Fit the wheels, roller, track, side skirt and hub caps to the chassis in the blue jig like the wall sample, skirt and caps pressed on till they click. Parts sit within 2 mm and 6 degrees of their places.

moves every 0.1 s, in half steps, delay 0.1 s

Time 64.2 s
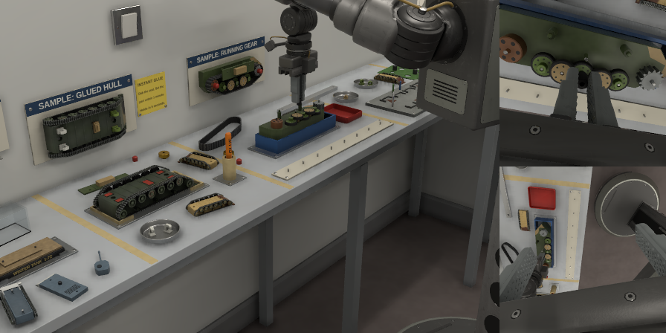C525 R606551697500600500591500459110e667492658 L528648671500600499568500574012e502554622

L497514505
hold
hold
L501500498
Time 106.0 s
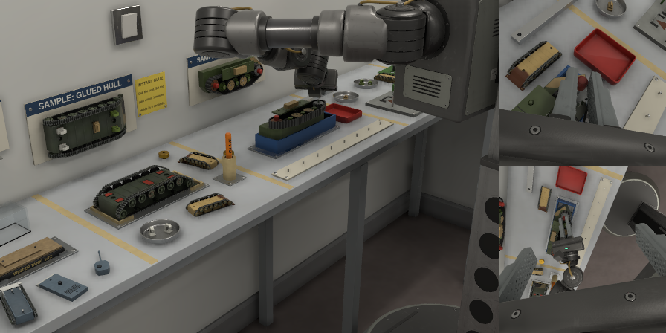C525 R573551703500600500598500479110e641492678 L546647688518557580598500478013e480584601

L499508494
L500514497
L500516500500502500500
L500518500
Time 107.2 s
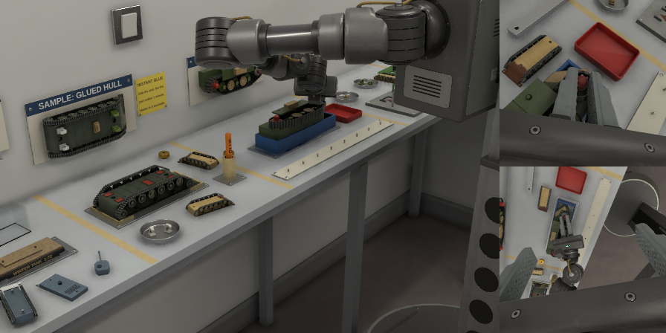C525 R573551702500600501598500480110e641492678 L546651688518556581598500478013e480590598

L501528508
hold
hold
L502514504
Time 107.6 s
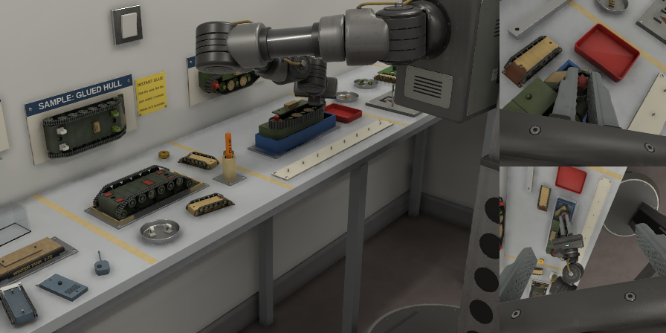C525 R573551702500600501598500480110e641492678 L546651688518555581598500478013e480591598

L500504500
L500498497
L501494498
L501492498
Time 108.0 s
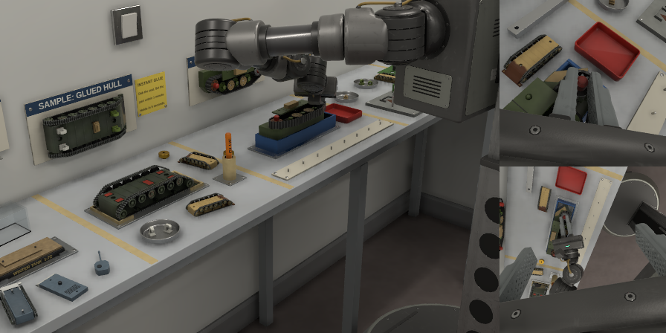C525 R573551703500600500598500479110e641492678 L546651688518557580597500478013e480590599

L500492500
hold
hold
hold
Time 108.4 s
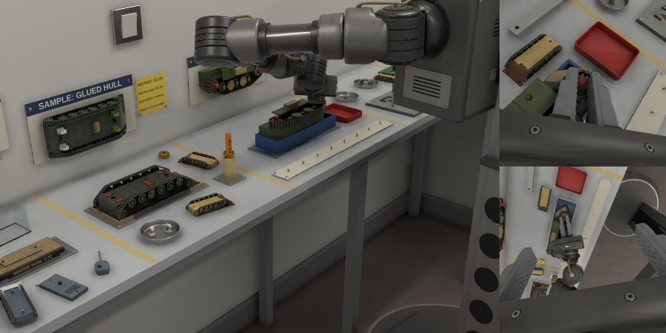C525 R573551703500600500598500479110e641492678 L546651687518558580597500478013e480588599

L502502501
L502504501
L500504500
L500502500
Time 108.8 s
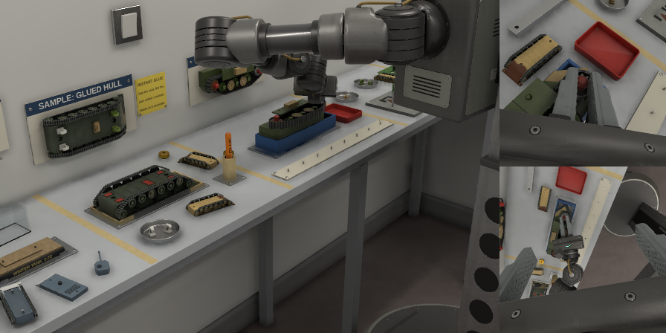C525 R573551703500600500598500479110e641492678 L546651687518557580597500478013e480589599

hold
L501500498
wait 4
L501502498
hold
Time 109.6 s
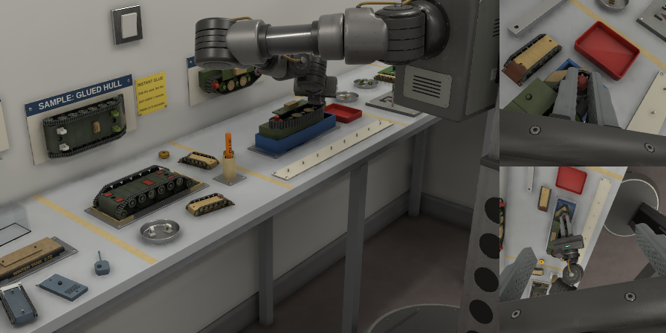C525 R573551703500600500598500479110e641492678 L546651688518557580597500478013e480590599

hold
L501502498500500500513
hold
hold
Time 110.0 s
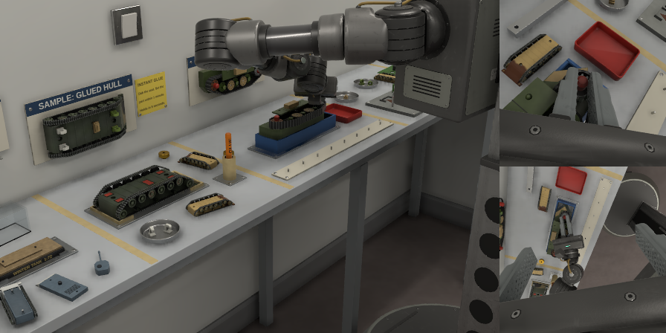C525 R573551703500600500598500479110e641492678 L546651687518557580598500478013e480590598

hold
hold
hold
L500496500e499488504
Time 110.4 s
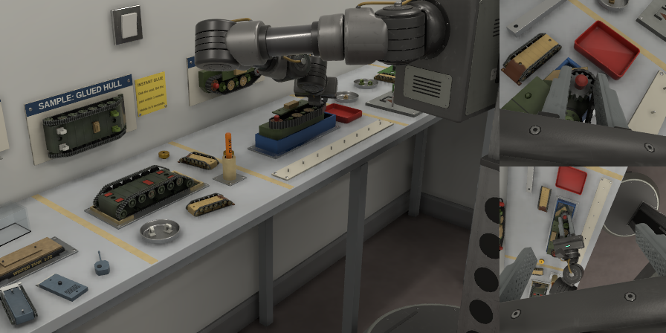C525 R573551703500600500598500479110e641492678 L546652687518557580597500478026e480590598

L500482500
L500464500
L500440500
L502422501
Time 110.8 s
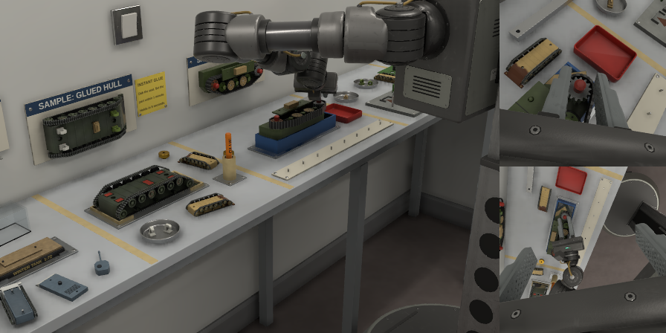C525 R573551703500600500598500479110e641492678 L546647687518557580598500478026e480586599

L502414501
L502420501e513398509
L500434500e514414505
L500454500e512440501
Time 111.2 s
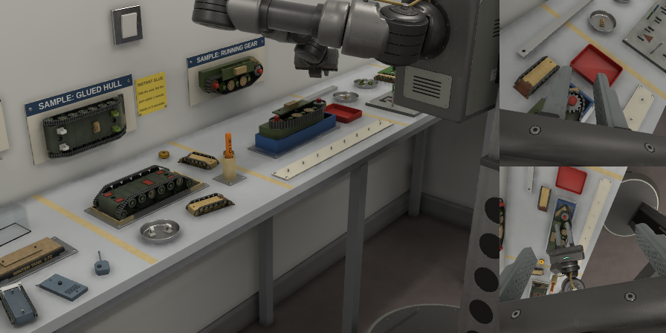C525 R573551703500600500598500479110e641492678 L546631687518557580597500478026e481569600

L500478500e506474499
L500492500e501490498
Le500498500
hold
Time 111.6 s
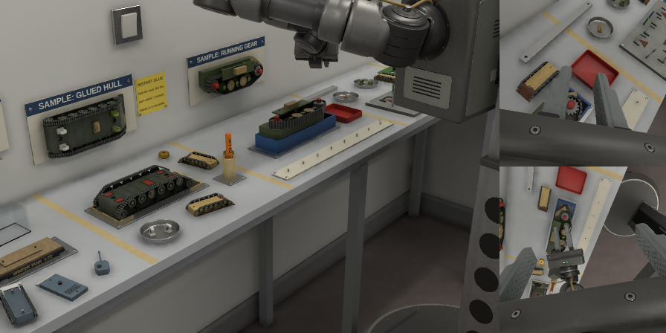C525 R573551703500600500598500480110e641493677 L546626687518557580597500478026e482561600

hold
hold
L500500500
hold
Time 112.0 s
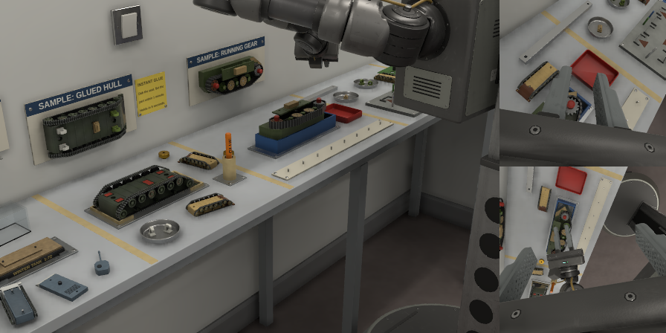C525 R573551703500600500598500479110e641492677 L546627687518557580597500478026e482561600

hold
hold
hold
hold
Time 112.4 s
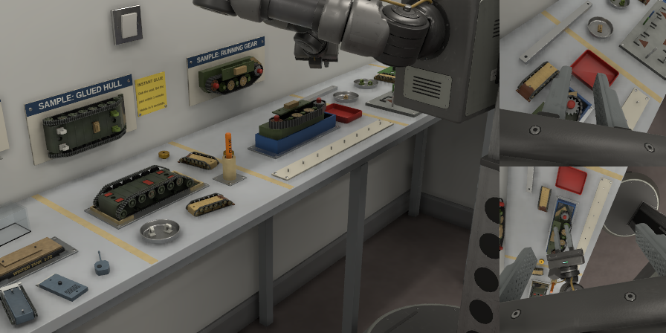C525 R573551703500600500598500479110e641492677 L546627687518557580597500478026e482561600

done
